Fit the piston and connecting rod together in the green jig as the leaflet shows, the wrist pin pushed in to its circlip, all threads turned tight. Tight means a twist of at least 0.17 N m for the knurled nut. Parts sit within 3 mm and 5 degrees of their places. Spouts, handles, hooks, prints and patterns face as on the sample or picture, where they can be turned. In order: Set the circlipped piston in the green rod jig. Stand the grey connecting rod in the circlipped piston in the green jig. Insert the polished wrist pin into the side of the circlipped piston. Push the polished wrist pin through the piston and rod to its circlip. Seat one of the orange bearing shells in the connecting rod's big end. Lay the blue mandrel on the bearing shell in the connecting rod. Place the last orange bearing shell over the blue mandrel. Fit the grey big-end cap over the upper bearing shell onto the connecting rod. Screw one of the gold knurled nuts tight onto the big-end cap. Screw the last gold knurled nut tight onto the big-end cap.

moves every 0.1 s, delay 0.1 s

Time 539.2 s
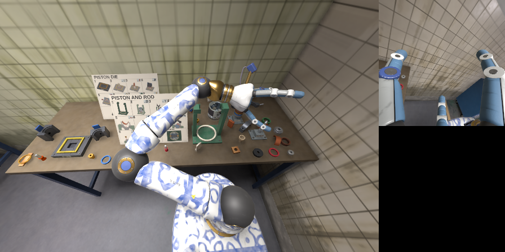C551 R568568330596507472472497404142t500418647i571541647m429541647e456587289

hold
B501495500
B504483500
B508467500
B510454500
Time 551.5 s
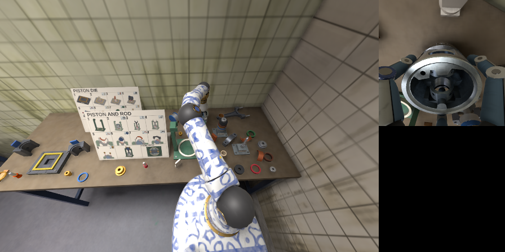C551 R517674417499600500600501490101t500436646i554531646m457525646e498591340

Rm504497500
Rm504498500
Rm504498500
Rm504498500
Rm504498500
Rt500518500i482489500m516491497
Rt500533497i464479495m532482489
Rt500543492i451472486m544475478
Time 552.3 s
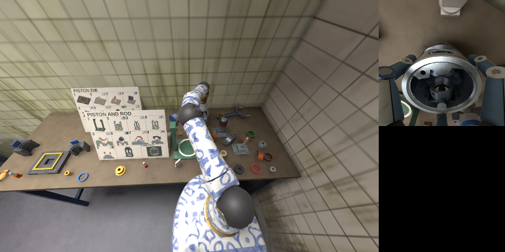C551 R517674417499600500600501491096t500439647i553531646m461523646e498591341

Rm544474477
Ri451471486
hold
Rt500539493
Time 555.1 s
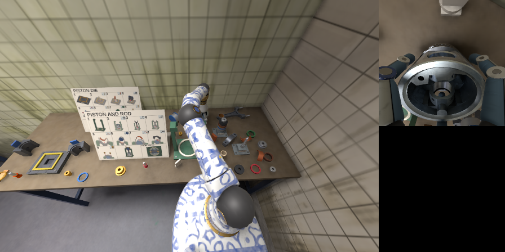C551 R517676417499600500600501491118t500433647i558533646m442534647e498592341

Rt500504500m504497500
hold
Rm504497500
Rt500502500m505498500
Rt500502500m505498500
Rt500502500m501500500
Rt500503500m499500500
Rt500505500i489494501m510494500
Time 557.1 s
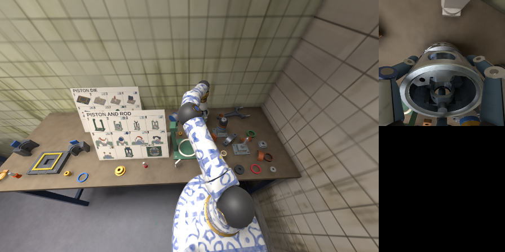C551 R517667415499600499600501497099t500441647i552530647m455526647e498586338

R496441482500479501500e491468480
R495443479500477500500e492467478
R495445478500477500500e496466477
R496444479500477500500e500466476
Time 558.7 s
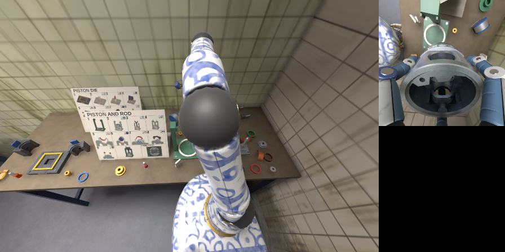C551 R505601364499600500520500598099t500441647i552530647m454526647e511534282

R488497449499478500500e587484474
R488500450498477500500e599496494
R488500451499476500500e585506503
R488505453500475500500e560510503
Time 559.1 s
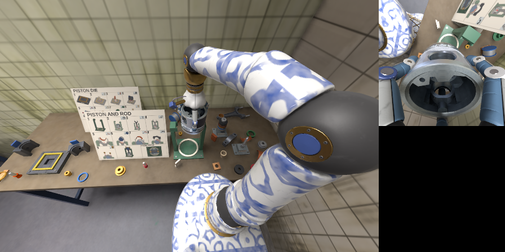C551 R500603342500600500486500599099t500441647i552530647m455526647e547532276

R489512458500475500500
R491522466499475501500
R494533476499474501500
R496541485499474500500e503502508
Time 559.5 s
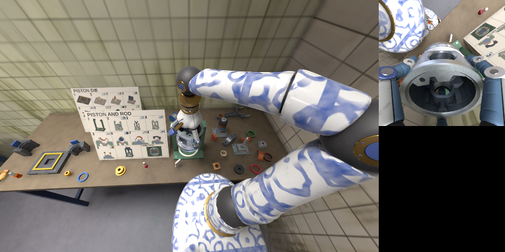C551 R497613328500600500451500587099t500441647i552530647m455526647e560535278

R498547493500475500500e492499509
R499549497500477500500
R500549499500478500500
R500545500500479500500
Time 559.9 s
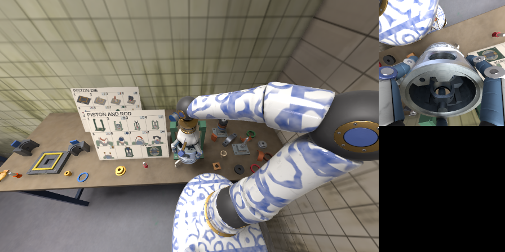C551 R496636326500600499424501565099t500441647i552530647m455526647e553534283

R500537502500481501500e470496510
R500525505501485501500e476499509
R500512510501491500500
R499503512
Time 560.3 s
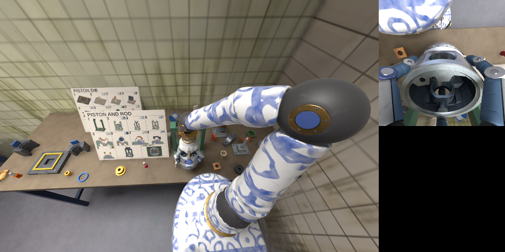C551 R497649328500600499411501546099t500441647i552530647m455526647e544534289

hold
R500497502501500500500
R500496500
hold
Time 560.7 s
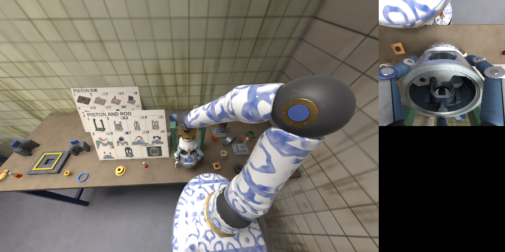C551 R496649330500600500411500546099t500441647i552530647m455526647e544534291

hold
hold
R500497511501500500500
R500497523
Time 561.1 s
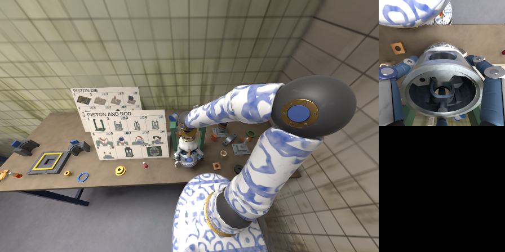C551 R496649332500600500411500546099t500441647i552530647m455526647e545534292

R499497531502500500500
R499497533503500500500
R499498534503500501500
R499501533503500501500
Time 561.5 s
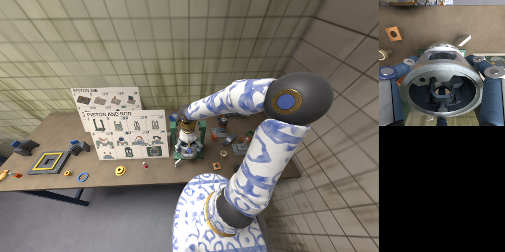C551 R496650345500600503411498545099t500441647i552530647m455526647e547539302

R500510526
R499517518
R499522512
R499524509
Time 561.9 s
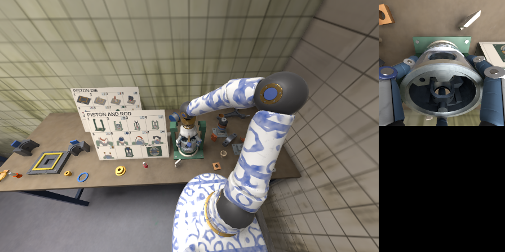C551 R495658354499600504411497545099t500441647i552530647m455526647e546545312

R500521506501500500500
R500515505
R500507502
hold
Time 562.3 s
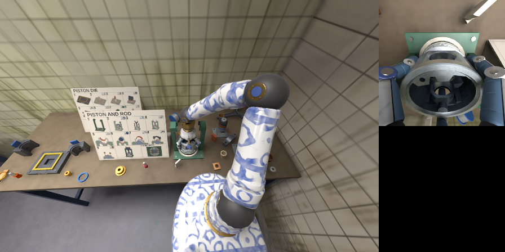C551 R495666357499600505411497545099t500441647i552530647m455526647e545549319

hold
hold
hold
hold
R500498500
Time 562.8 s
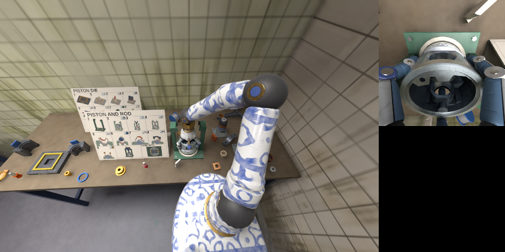C551 R495666357499600505411497545099t500441647i552530647m455526647e545549319

R500500500501500500500
R500502500
R500502499
R500501499
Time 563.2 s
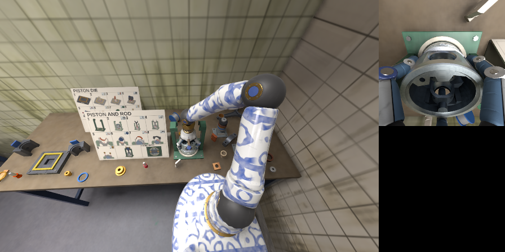C551 R495668357499600506411497545099t500441647i552530647m455526647e544549320

R500501500
R500501500
R500501499
R500500499
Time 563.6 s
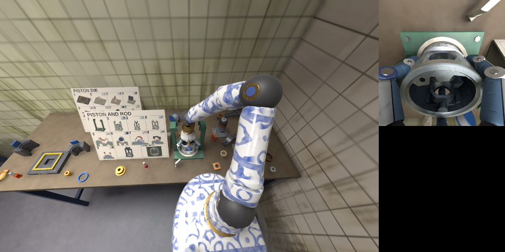C551 R495671357499600506411497545099t500441647i552530647m455526647e543550321

R500501499
R500501500
R501502499
hold
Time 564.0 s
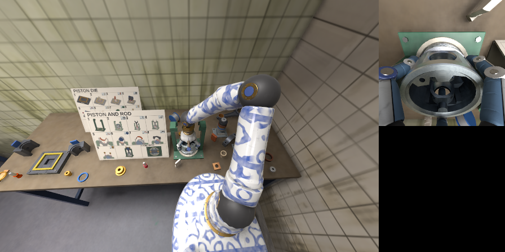C551 R495671357499600506411496545099t500441647i552530647m455527647e543551322

R500496500
hold
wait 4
R500500499t500525498i466481495m531482492
Rt500508500i490494500m509495499
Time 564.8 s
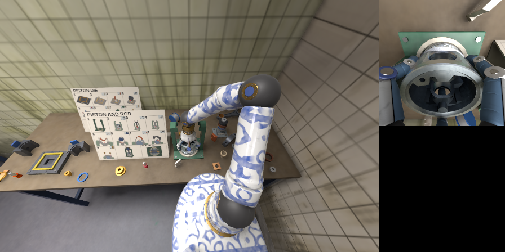C551 R495671357499600506411497545099t500441647i552530647m455526647e543551321

Rt500499500i501500500m499500500
Rt500499500i501500500m499501500
Rt500498500i501501500m498501500
Rt500498500i501501500m498502500
R501500500t500494500i505503500m492505500
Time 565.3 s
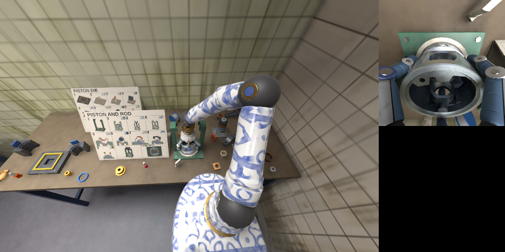C551 R495671357499600506411497545105t500438647i555532647m452528646e543551322

Rt500491500i511506500m485509500
Rt500490500i511506500m481511499
Rm489506500
Rt500497500m497501500
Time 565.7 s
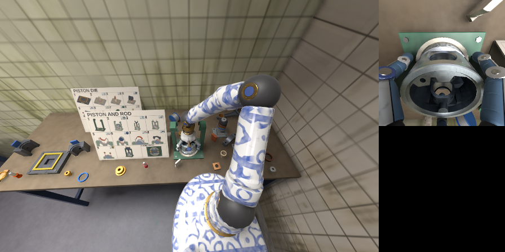C551 R495671357499600506411497545134t500427647i566538647m435538646e543551322

Rm502498500
R500497500
R500489500
R500480500
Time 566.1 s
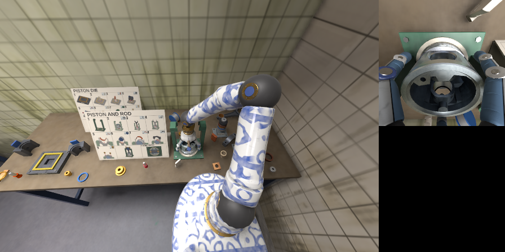C551 R495670357499600506411497546133t500427647i567538647m437536646e543550320

R500472500i498499500
R500469500i497499500
R500468498i497498500
R500472492
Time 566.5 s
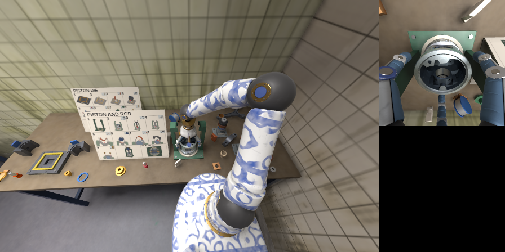C551 R495657357499600506411497545131t500427647i564537647m437536646e545544312

R501482477
R501492462e497483469
R502497454e494483465
R502498454e491483461
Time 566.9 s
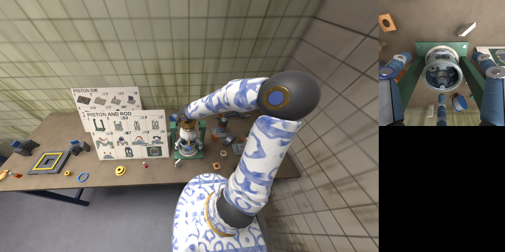C551 R496652343500600507411497545130t500427647i563536647m437536646e543537299

R502498460e489486462
R502498466e488489465
R502499475499500501500
R501500482
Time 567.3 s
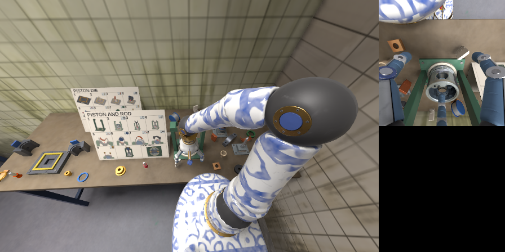C551 R497652328500600507411497545130t500427647i563536647m437536646e538532283

R500500491
hold
hold
R500498500500500500500m501500500
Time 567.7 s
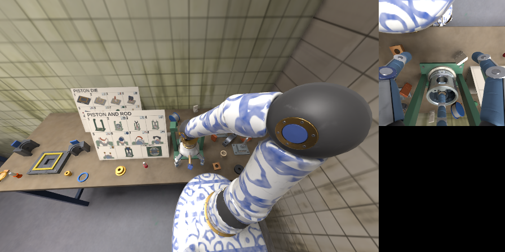C551 R497652326499600506411496545130t500427647i563536647m437536646e538531281

R500492500t500506500i495498500m506497500
R500484500500499500500t500511500i491495500m511494500
R500473500500497500500t500511500i490495500m511494501
R500464500501496500500t500508500i491495500m511494501
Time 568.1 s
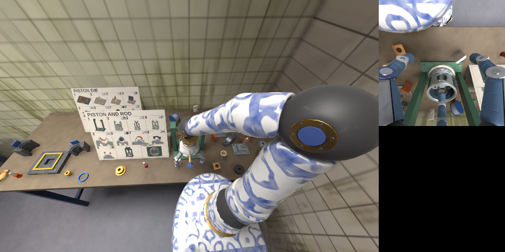C551 R497645326499600506410497544111t500436647i556532647m446531646e546532280

R501457501501495500500t500505500i491495500m511494500
R501453501501495500500t500504500i491494500m510494500
R501453502500495500500t500506500i490494500m509494500e529509497
R502456504500495500500t500508500i490494500m510494500e520507497
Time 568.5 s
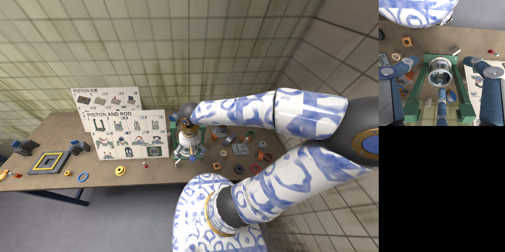C551 R497626326498600508407495537090t500442647i545526647m457525647e563537280

R504463506500495499500t500509500i490494500m510494500
R507471509500495499500t500508500i490494500m510494500
R507481509500496499500t500508500i490495500m505497500
R505488508t500511500i495497500m504498500
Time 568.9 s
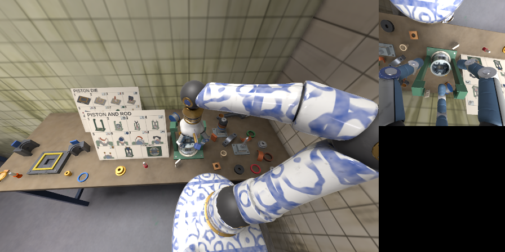C551 R500613329498600508405496531066t500453647i534519647m468518647e568539280

R503494504500499500500t500512500i496498500
Rt500503499i494497498m507496498
Rt500513497i480489493m519489493
Rt500503500i499500500m500500499
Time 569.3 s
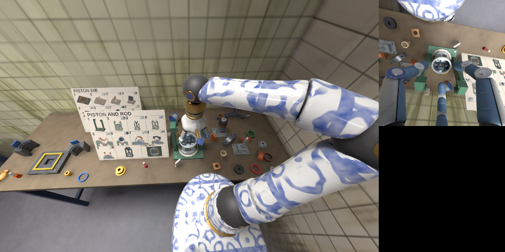C551 R500612330498600508405495530048t500463646i525515645m475514645e569539280

Rt500511498i492495497m508496497 B500499500
Rt500498501i510505503m490506503 B503491500
B507477500
B510464499
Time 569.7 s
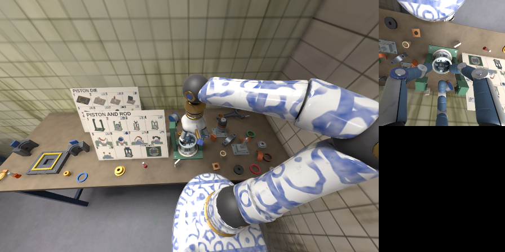C551 R501612330498600508405496530046t500468646i526515646m474515645e570539280

Rt500498501 B510461499
B508468499
B505484500
hold
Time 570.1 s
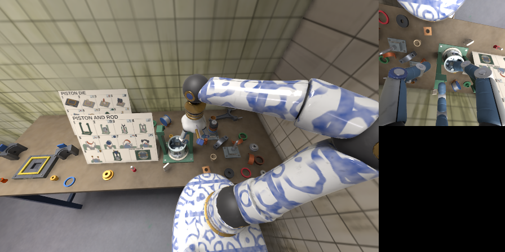C551 R500612330498600508405495530052t500466647i529517646m470517646e568539280

hold
hold
hold
hold
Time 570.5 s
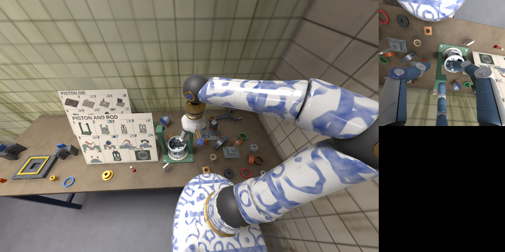C551 R500612330498600508405496530052t500466647i529517646m470517646e569539280

hold
hold
R506495507500498500500
R512490515501497500500
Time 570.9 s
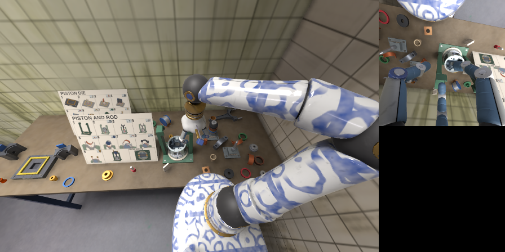C551 R501611331498600508404496529052t500466647i529517646m470517646e570539280

R520489526501495500500
R526491535501494500500
R530496541501494499500
R532499543501494499500
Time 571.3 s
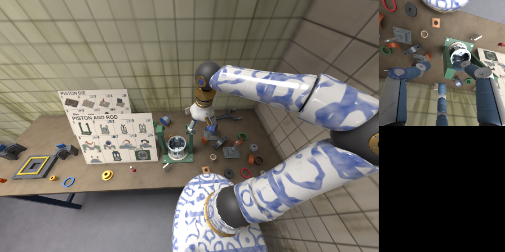C551 R511607345497600509402495521053t500466647i529517647m470517646e573542284

R533500543502494499500
R533500544502494499500
R533500544502494499500
R533501544502494499500
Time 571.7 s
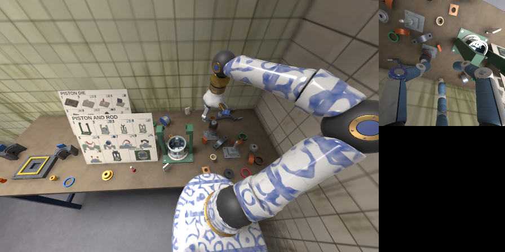C551 R525607363497599510401496512053t500466647i530517647m470517646e576546292

R533501544502494499500
R533500544502494499500
R533502544502494499500
R533505543503494499500
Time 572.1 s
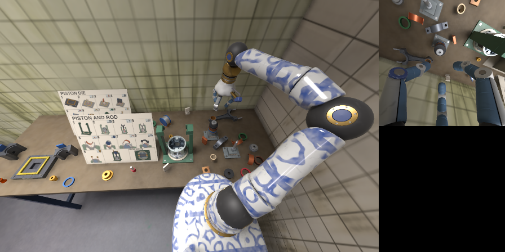C551 R539608382496599511400496503053t500466647i530517647m470517646e579553303

R532511542503494499500
R530518541502493499500
R528527538502493499500
R525534534503494499500e507528523
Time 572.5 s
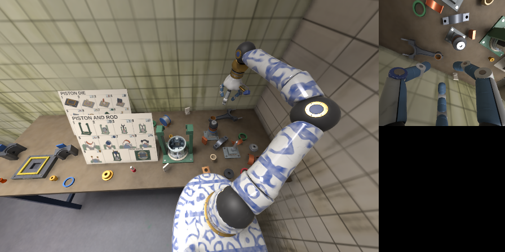C551 R552615399495599512400496494053t500466647i530517647m470517646e580563315

R522539530503494499500e508529520
R520543528502494498500e505528519
R518544526502494498500e504528518
R518545525503494499500
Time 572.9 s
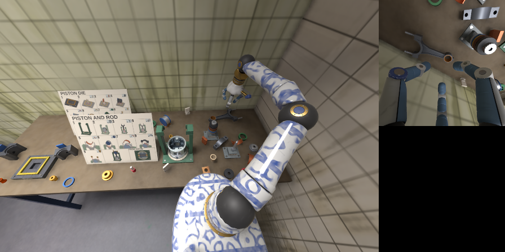C551 R561632411496599513401498485053t500466647i530517647m470517646e583576324

R518545525503494499500
R518545525502494499500
R517544525502494499500
R517542523502494499500
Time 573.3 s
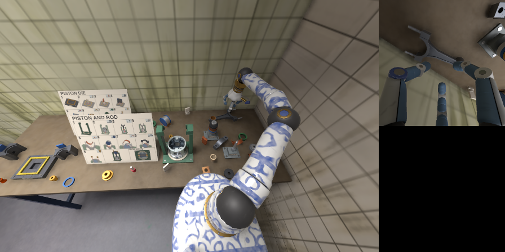C551 R569651422495599515403499476053t500466647i530517647m470517646e582589331

R513537519502495499500
R508531514502496499500e495524511
R504523509e498519506
R501516504
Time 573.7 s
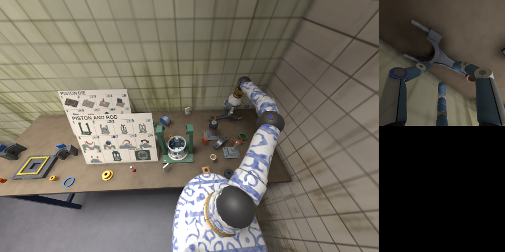C551 R573665428495599516405500470053t500466647i530517647m470517646e579599336

R500508501
hold
R500500500
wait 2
R501509501501500500500
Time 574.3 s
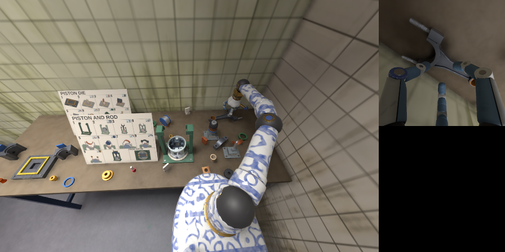C551 R573667428495598517404500471053t500466647i530517647m470517646e579600337

R501519502
R501524503
R500523503
R499521501
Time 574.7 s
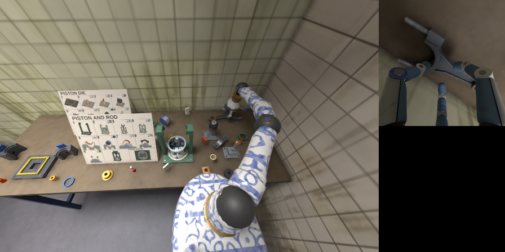C551 R573675429495598517404500470053t500466647i530517647m470517646e579605338

R500517501
R499511501
hold
R500500500501500500500
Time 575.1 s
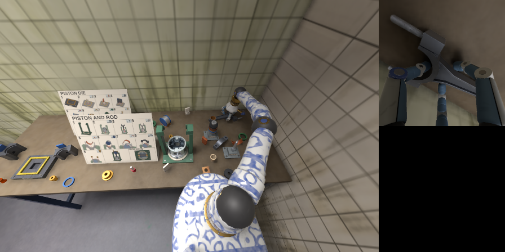C551 R573681430495598517404500471053t500466647i530517647m470517646e578608338

Rt500503500i498499500m502499500
Rt500505500i496498500m503498500
Rt500505500i496498500m503498500
Rt500505500i496498500m503498500
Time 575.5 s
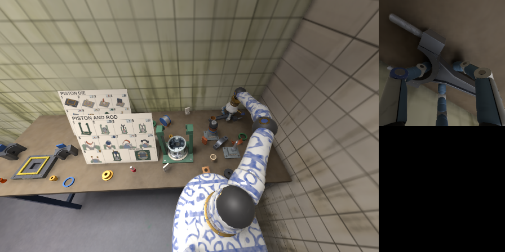C551 R573681430495598518404500471047t500469647i527516647m472516646e579607338

Rt500505500i496498500m503498500
Rt500503500i499500500m503498501
Rt500500499m503498501
Rt500499499m504498500
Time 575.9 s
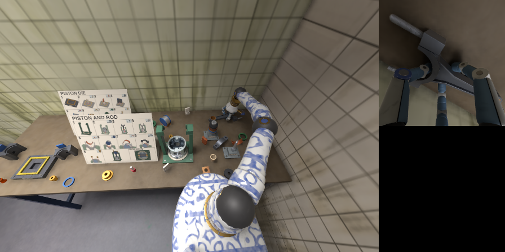C551 R573681430495598518404500471042t500471647i526515647m476514647e579607338

Rt500514495i484490493m515492493
Rt500526489i471483484m527485484
Rt500535481i460477471m537479472
Rt500531483i463478474m535480475
Rt500525488i470482482m529483482
Rt500523489i471483483m528484483
hold
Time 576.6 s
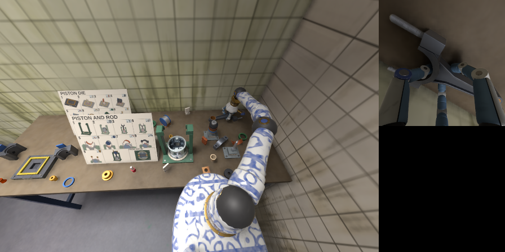C551 R573681430495598518404500471037t500475646i524514646m477513646e579608338

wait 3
R500498499
hold
hold
R500488500
R500477499
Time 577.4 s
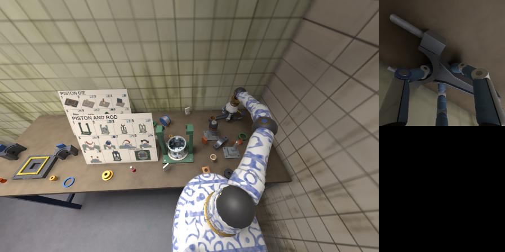C551 R573681429495598518404500471037t500475646i524514646m477513646e579607338

R500462498503497500500t500526487i467480479m532482479e509481491
R501449496507494501500t500528485i463478474m534479475
R502444494510490501500t500530483i459477469m536475470
R502445492512488500500t500529484
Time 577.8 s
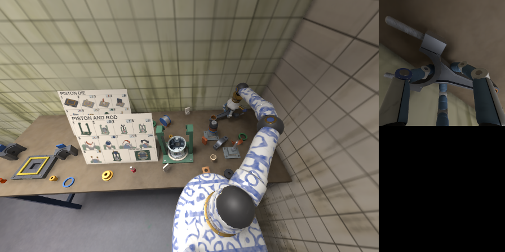C551 R573666429494597524406503465037t500476645i526513647m479516646e585597331

R501447492513487500500i458478469m535475471e523476472
R501448491513486499500
R502449491513487499500
R502449491513487498500
